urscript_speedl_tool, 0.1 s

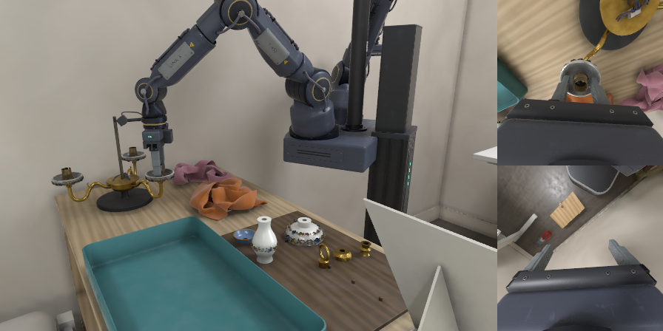R 535 84 1638, 0 100 0, -100 0 3, 110. L -265 303 975, 0 100 0, -2 0 100, 41. Base. Camera 430, -1 29 96, 100 2 0

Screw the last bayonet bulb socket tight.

speedl(in_tool([0.000, 0.000, 0.000, 0.00, 0.00, 0.00]), a=5) # right
rq_move(0) # right
speedl(in_tool([0.000, 0.000, 0.000, 0.00, -0.01, -1.90]), a=5) # left
rq_move(161) # left
set_base([0.000, 0.000, 0.00])
